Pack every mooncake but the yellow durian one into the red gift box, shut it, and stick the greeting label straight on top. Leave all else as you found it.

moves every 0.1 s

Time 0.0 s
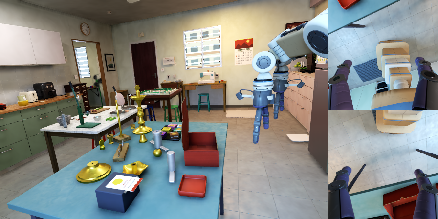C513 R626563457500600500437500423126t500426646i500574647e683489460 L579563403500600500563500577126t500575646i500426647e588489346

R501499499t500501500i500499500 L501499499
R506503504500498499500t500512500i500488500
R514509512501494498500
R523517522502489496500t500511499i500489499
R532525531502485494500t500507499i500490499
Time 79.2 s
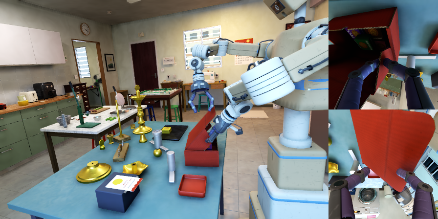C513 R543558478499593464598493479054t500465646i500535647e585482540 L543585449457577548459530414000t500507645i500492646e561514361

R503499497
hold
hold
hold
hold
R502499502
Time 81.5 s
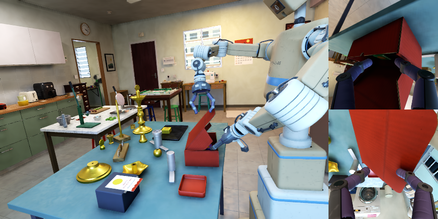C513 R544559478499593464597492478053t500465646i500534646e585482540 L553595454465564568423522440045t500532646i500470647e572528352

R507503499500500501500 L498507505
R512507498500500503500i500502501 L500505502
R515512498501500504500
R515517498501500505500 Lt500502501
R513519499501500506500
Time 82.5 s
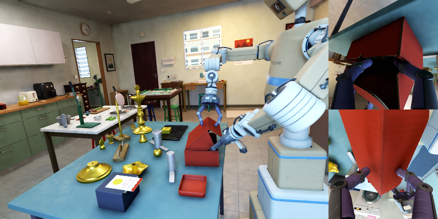C513 R550577476481593467597512479055t500465646i500537647e585493545 L553596455464564568423521440043t500529646i500470647e571529354

R487518504
R486514504501500503500 Lt500505501
R491510503i500498500 Lt500506501
R498507502500500500500i500497500
R500504501i500495500
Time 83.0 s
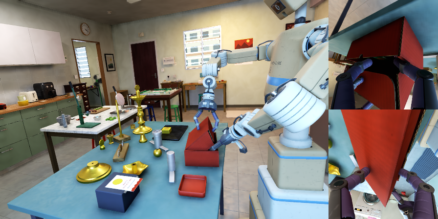C513 R546582477479592468597514479058t500465646i500539647e585497544 L553596455464564568423521440043t500530646i500470647e571529354

Ri500495500 Lt500506501
Rt500504500i500494500 Lt500506501
Rt500509498i500488498
Rt500510498i500486498 Lt500506501
Rt500505499i500493499 Lt500507501
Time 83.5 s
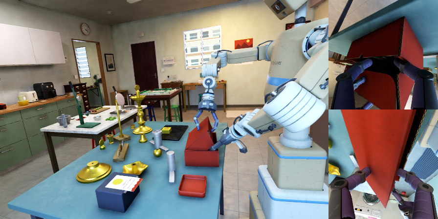C513 R545583477479592468597514479051t500467645i500535646e585498544 L553596455464564568423521440044t500530646i500470647e571529354

hold
hold
L500501500
L500499500
R500499501 L502497499t500507501
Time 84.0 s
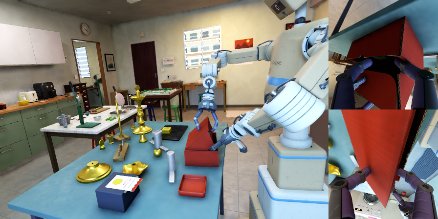C513 R545583477479592468597515479052t500467645i500535646e585498544 L553596455465564568423522440046t500532646i500470647e571529354

L504495497
R501501501501500502500 L513492492
R503503501501500505500 L524488486t500502500e508495485
R505506501502500508500 L524486479t500499500
R507509501502500510500t500506500i500492500 L514485473t500496500
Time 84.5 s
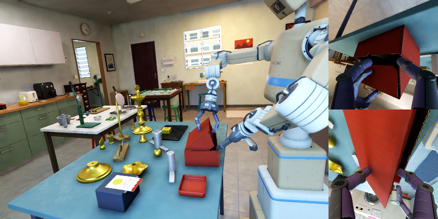C513 R546584477473591469595521479051t500467645i500535646e585499545 L560592449465564568423522440050t500537647i500470647e575527347

R507512500502500512500 L505485468t500495499
R507513500502500513500 L499484468t500496499
R506511501502500511500t500505499 L497486473
R505510501502500509500i500493499e500508496 L497489479
R503507501502500506500t500504499i500494499 L498493488
